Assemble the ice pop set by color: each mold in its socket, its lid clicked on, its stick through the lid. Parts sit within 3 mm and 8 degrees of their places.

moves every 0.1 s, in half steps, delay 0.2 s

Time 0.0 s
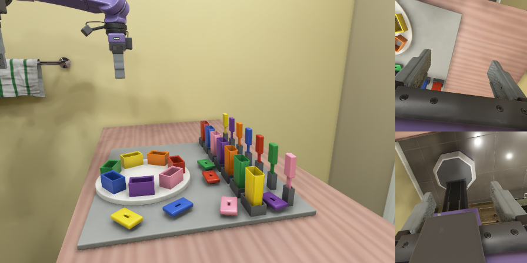C516 R410503360500600500528500404094e395461278 L436513463500600500472500596094e354448448

hold
B502500495
B509500484
B518499467
R505502497 L507502498 B528499450
B534498437
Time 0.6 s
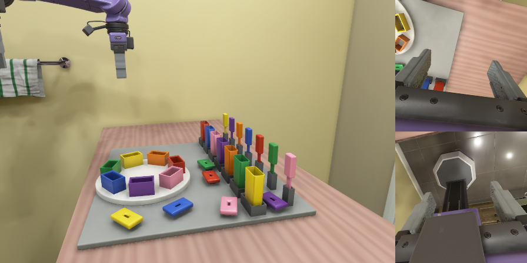C516 R411503357501600500524500403094e394461276 L441513460501600500476500597094e360448448

L510502494 B539498429
B541497424
B542497425
B539497429
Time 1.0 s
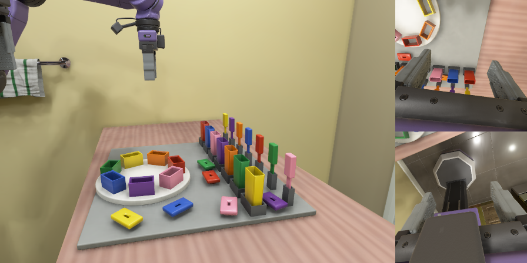C516 R424503343500600500506500400094e390461266 L473513437500600500494500600094e389449441

B534498440
B526499452
L495498503 B518499468
B508499484
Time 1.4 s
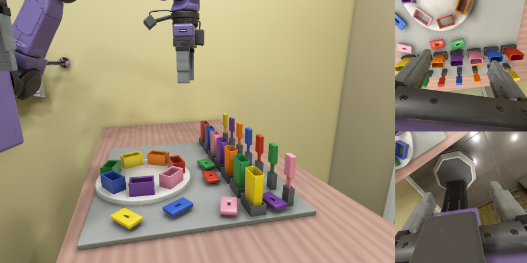C516 R432503327500600500488500401094e385461258 L497513412500600500512500599094e415449431

R495496505 L492496508
L494498507
hold
hold
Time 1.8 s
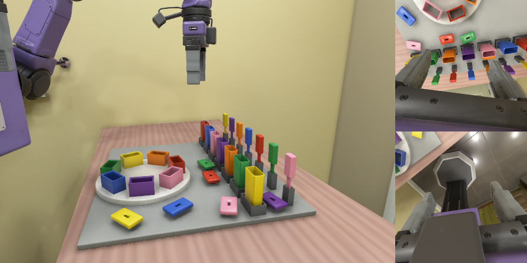C516 R432503325500600500485500401094e384461257 L499513409500600500514500599094e418448429

hold
hold
hold
hold
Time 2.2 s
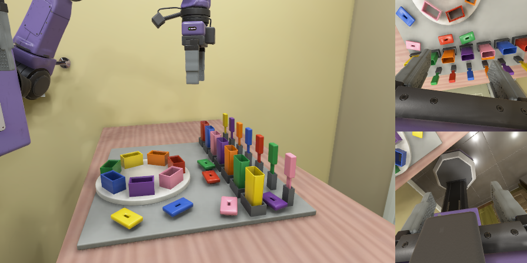C516 R432503325500600500485500401094e384461258 L499513408500600500514500599094e418448429

L509516505499496502462 B500500500
L521536508501492502500
L536562512500484506500
L545580516502476509500
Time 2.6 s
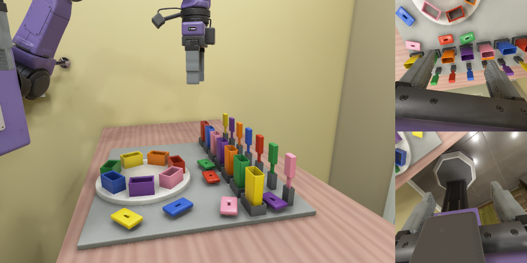C516 R432503325500600500485500401094e384461258 L500515409499600500513500599056e420450429

L552594521501468513500
L556602522501464513500
L554602521499464512500
L551598518497468512500
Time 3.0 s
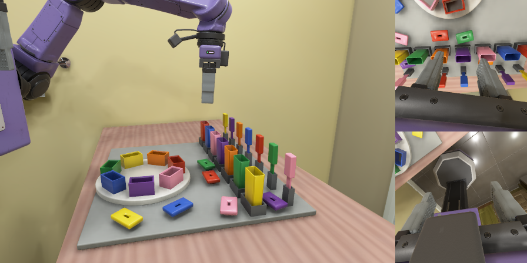C516 R432503325500600500485500401094e384461257 L509530412493600500496500600056e432459427

L538584514498476508500
L525568509498484506500
L513540506499490502500
hold
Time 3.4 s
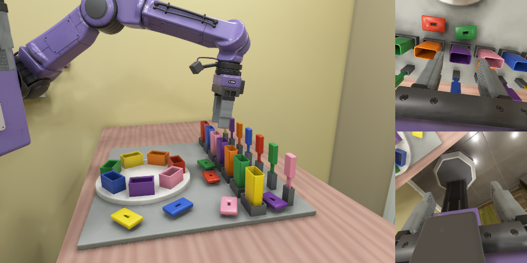C516 R432503325500600500485500401094e384461257 L516545415487599497480500598056e442472426

L502502501
hold
hold
L500522500500502500500
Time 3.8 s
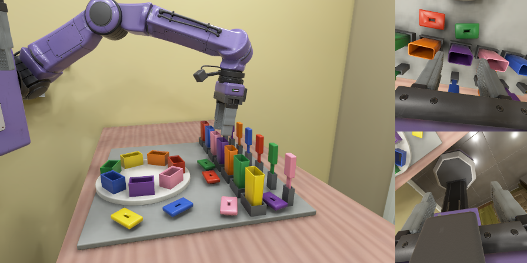C516 R432503325500600500485500401094e384461258 L516548415486599497478500598056e443474426

L500542500
L500558500
L500552500501502498500
L501538498
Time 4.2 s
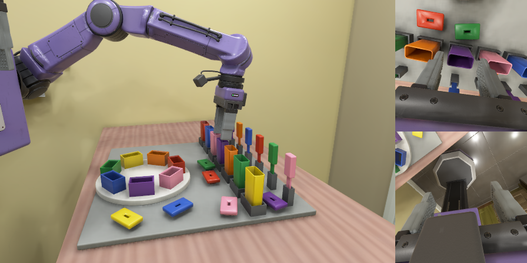C516 R432503325500600500485500401094e384461258 L516553415486599497479500598056e444476426

L499522498
hold
L500502500
hold
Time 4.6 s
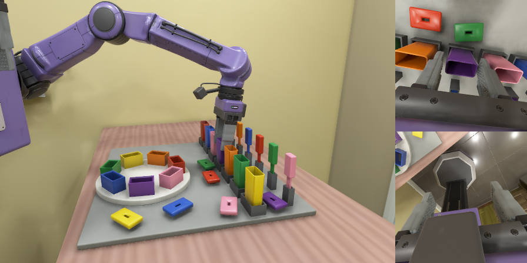C516 R432503325500600500485500401094e384461258 L516558415487599497480500598056e445477426

L500498500500500500493
L500498500
hold
L500500500500500500493
hold
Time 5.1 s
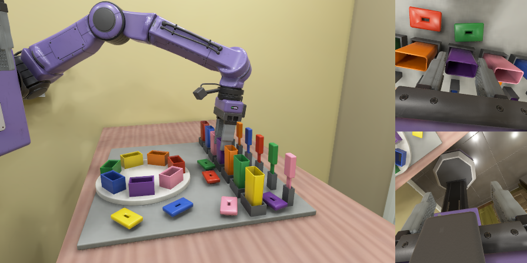C516 R432503325500600500485500401094e384461258 L517558415487599497480500598049e445477426

L500500500500500500493
hold
hold
L500500500500500500504
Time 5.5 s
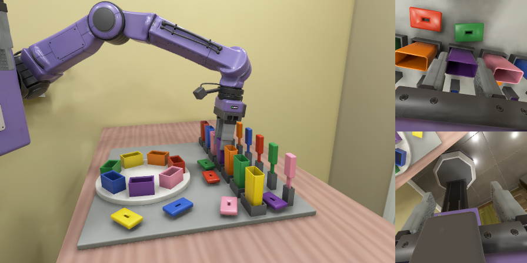C516 R432503325500600500485500401094e384461258 L517558415487599497480500598045e445477426

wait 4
L500480500
L500458500
L497424497500502500500
L488408492500508500500
L469418477500528500500
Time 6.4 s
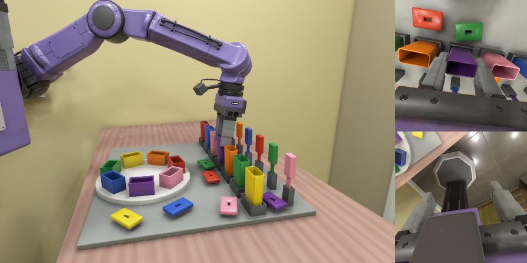C516 R432503325500600500485500401094e384461258 L517552415487599497480500598045e443475426

L447444459501550502500
L432472446501566502500
L425486440501572502500
L425496440500574500500
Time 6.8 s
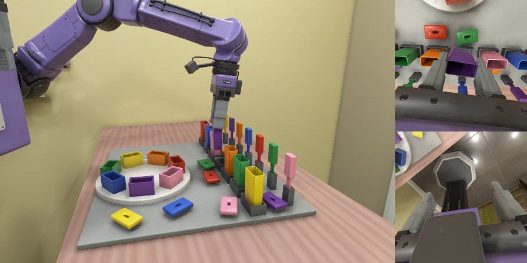C516 R432503325500600500485500401094e384461258 L509541409487599501503500600045e437465425

L425498440500574500500
L425500440500574500500
L425500440499572502500
L428500439499572502500
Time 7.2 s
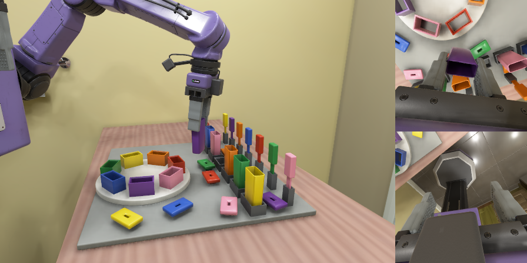C516 R432503325500600500485500401094e384461258 L497540399489599507546499589045e429457423

L428500439499572502500e470476504
L428500439499574502500
L428502439499572502500
L428504439499572502500
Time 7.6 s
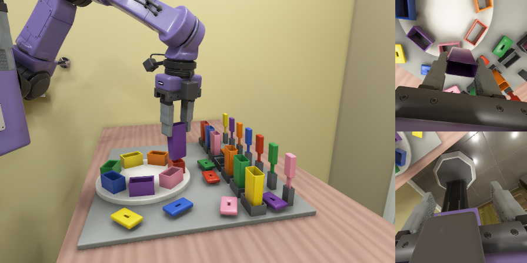C516 R432503325500600500485500401094e384461258 L484541388492599511579500561045e423452423

L431508442500570500500
L441516451498556499500
L454522463498540499500
L473520478
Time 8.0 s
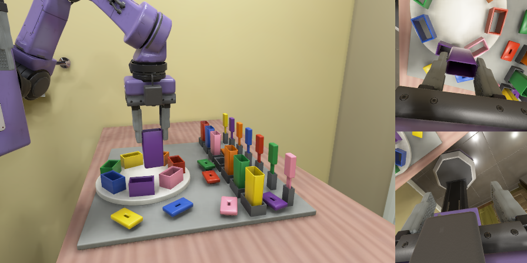C516 R432503325500600500485500401094e384461258 L472542378497599514597500524045e419450422

L489510489499508502500
hold
L500500500
hold
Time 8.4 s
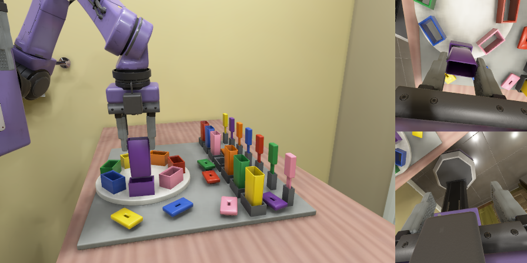C516 R432503325500600500485500401094e384461258 L469544375498599513599500515045e419450422

hold
L500508500
L500516500
L500530500
L500536500
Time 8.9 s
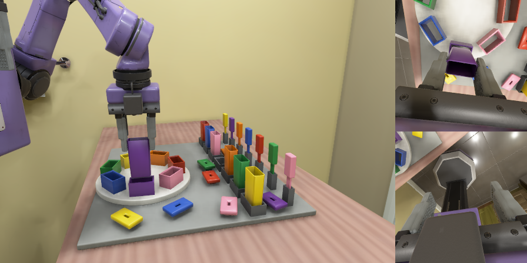C516 R432503325500600500485500401094e384461258 L469546375497599513599501515045e420450421

L500540500
L500538500
L500530500
L500522500
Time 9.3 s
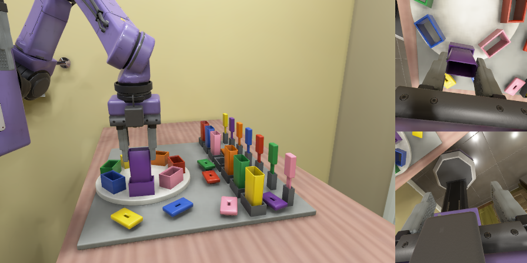C516 R432503325500600500485500401094e384461258 L469552375497599513599501515045e422452419

hold
hold
hold
L500502500501500498510
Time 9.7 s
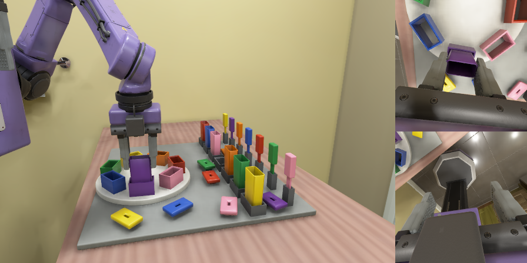C516 R432503325500600500485500401094e384461258 L469555375497599513599501515045e423453419

hold
hold
hold
hold
hold
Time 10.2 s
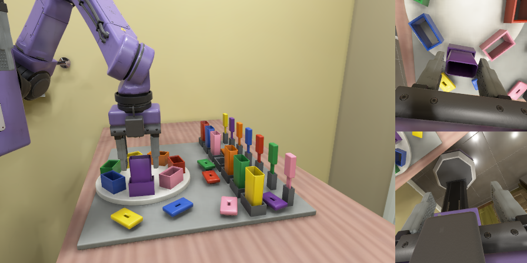C516 R432503325500600500485500401094e384461258 L469555375498599513599500515055e423453418

L500478500
L502456501500504500500
L513424499504522501500
L528410497508544500500
L560416494513564499500
L589434487515576498500
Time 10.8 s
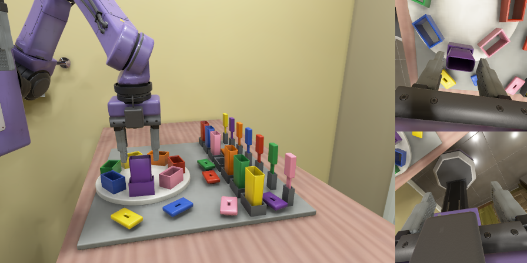C516 R432503325500600500485500401094e384461258 L470547375499599514600500509055e421451421

L615464482515582498500
L626488478516586496500
L631510478515586492500e567566481
L631520478513586489500
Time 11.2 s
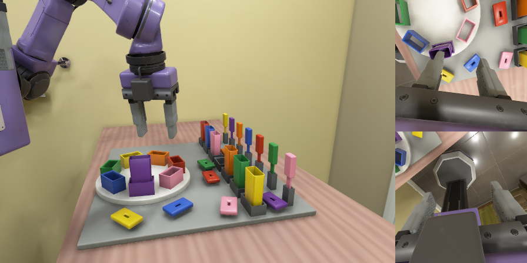C516 R432503325500600500485500401094e384461258 L485536373508597521594500465055e428456419

L629526475512586487500
L629528475510586486500
L626532472509584484500
L617534474507578483500
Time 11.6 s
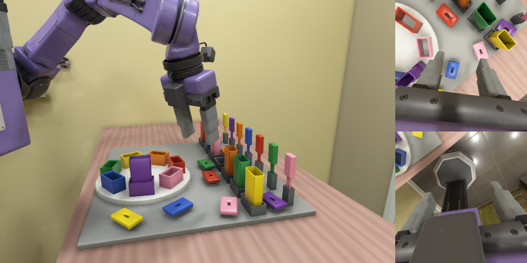C516 R432503325500600500485500401094e384461258 L507539369523595521565501424055e438468416

L593536478504562486500
L567536483501542490500
L538528490500522494500
hold
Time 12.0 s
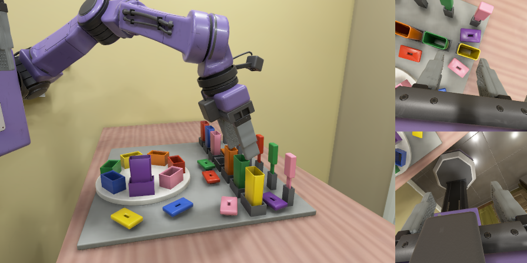C516 R432503325500600500485500401094e384461258 L527545365538592510525501403055e445479415

hold
hold
hold
L500522500
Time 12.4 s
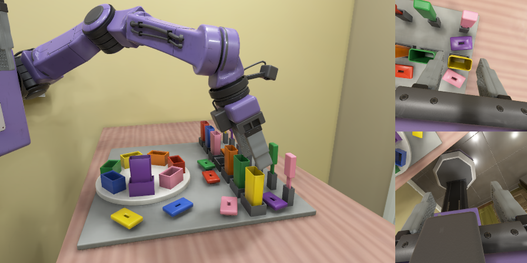C516 R432503325500600500485500401094e384461258 L529547364540591509521500402055e445481414

L500542500
L500558500
L500554500
L500536500e507518504
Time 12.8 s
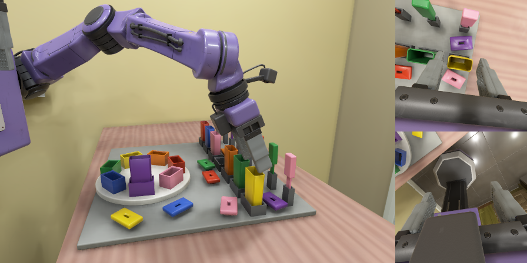C516 R432503325500600500485500401094e384461258 L529551364540591509522500402055e446483414

L498520499
L498508499
hold
hold
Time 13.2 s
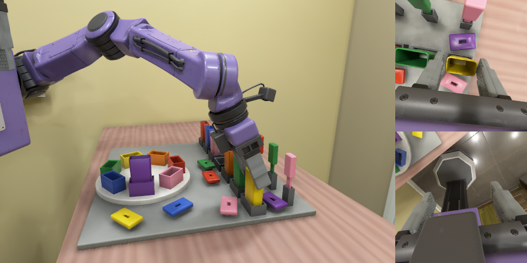C516 R432503325500600500485500401094e384461258 L529558364540591509521500402055e447486414

L500500500500500500493
hold
L500498500500500500493
hold
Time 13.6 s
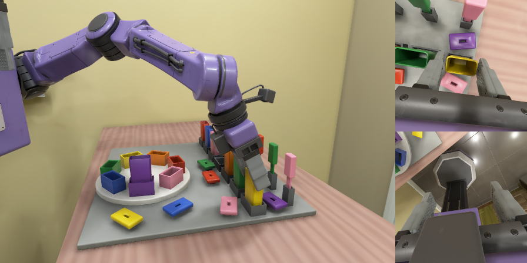C516 R432503325500600500485500401094e384461258 L529558364540591509521500402048e447486414

L500498500500500500493
hold
hold
L499480502500500500504
L499456502
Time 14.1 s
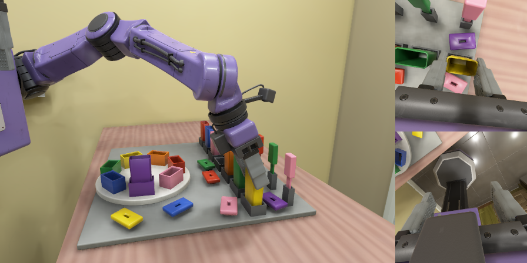C516 R432503325500600500485500401094e384461258 L529558364540591509521500402045e447486414

L499420502
L498398501500498500500
L490384508500488500500
L474388518500474500500
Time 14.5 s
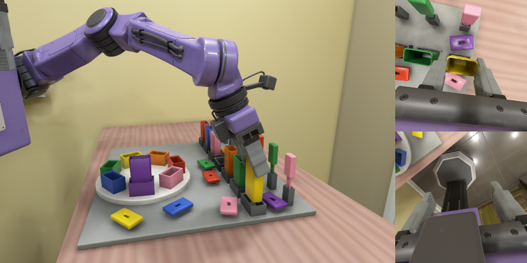C516 R432503325500600500485500401094e384461258 L529547364540591509522500402045e445481415

L448414538500454500500
L425446556499438502500e460430524
L409476568499428502500e457430530
L401496573501424502500e456438525
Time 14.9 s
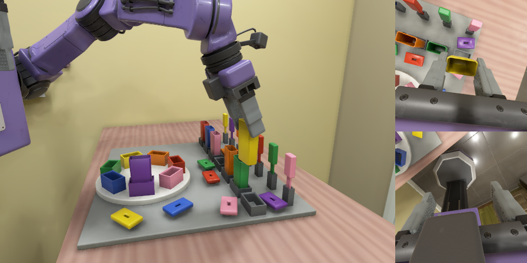C516 R432503325500600500485500401094e384461258 L522531369538591517542499409045e440470416

L399510574501424502500
L395516573501424502500
L395518573501422502500
L394520571501422502500
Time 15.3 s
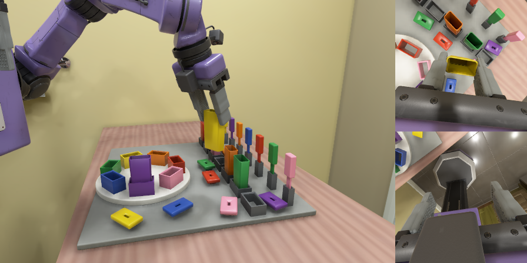C516 R432503325500600500485500401094e384461258 L505531381527591530577499436045e432460421

L396520571501422502500
L396522569501424502500
L396520569499422502500
L394522569499422502500e452468516
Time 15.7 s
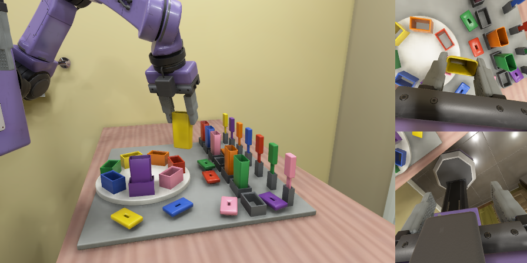C516 R432503325500600500485500401094e384461258 L487534393510591539597499476045e423452422

L395520567499422502500e451470520
L395522567501424502500e453472520
L396522563501424502500e453474520
L401526560501428502500
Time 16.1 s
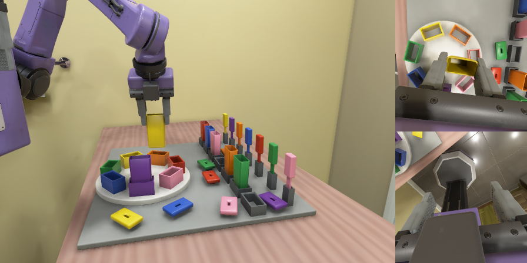C516 R432503325500600500485500401094e384461258 L470537404492592539598500520045e414446425

L418532548501442502500
L441534536500460500500
L466526520500478500500
L485514508
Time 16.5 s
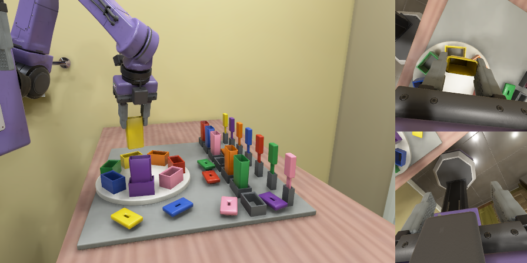C516 R432503325500600500485500401094e384461257 L455542413478591534584500554045e408443428

hold
hold
hold
L500508500
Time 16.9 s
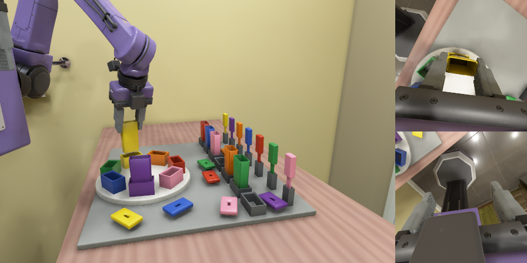C516 R432503325500600500485500401094e384461257 L453544414477592533582500557045e407443428

L500518500
L500530500
L500536500
L500538500
L500538500
